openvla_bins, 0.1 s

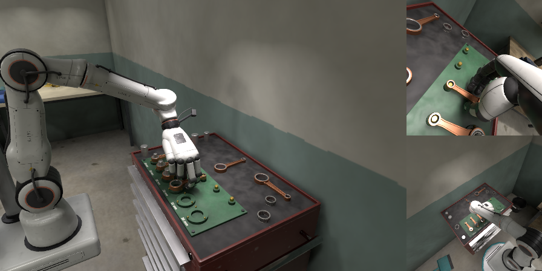R -56 160 918, 0 90 43, 49 37 -79, 29, tips 21 40 177, 34 90 178, 9 90 178, -14 58 84, -31 58 75. Base. Camera 562, -1 -91 -41

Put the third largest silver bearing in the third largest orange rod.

128 128 128 128 128 128 54 128 128 128 128 128 128 128 128 128 128 128 128 129 127 133 128 128 128
